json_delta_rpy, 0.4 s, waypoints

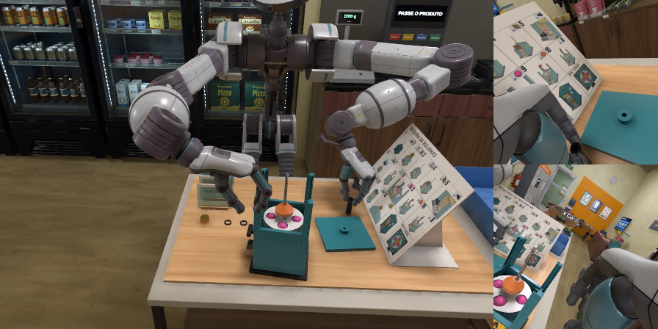R 951 -97 281, 3 30 -95, 8 95 31, 20, tips 22 38 153, 34 78 154, 9 79 154. L 622 245 73, 13 -11 -98, -65 -76 0, 3, tips 21 -40 153, 24 -73 155, 9 -54 81. Base. Camera 1608 -92 764, -87 -1 -50, -2 100 1

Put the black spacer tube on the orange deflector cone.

{"right": {"position": {"x": -0.2, "y": 0.0, "z": 0.2}, "thumb": {"thumb_x": 0.2, "thumb_y": 0.1, "thumb_z": 0.0}, "middle": {"middle_x": 0.0, "middle_y": 0.4, "middle_z": 0.0}}, "left": {"position": {"x": 22.5, "y": -18.3, "z": 61.7}, "rotation": {"roll": 0.0, "pitch": -0.1, "yaw": -4.2}, "grip": 0.00, "thumb": {"thumb_x": 0.9, "thumb_y": -8.4, "thumb_z": -2.3}, "index": {"index_x": 1.2, "index_y": 9.4, "index_z": -2.8}, "middle": {"middle_x": 0.0, "middle_y": -1.1, "middle_z": -1.5}}}
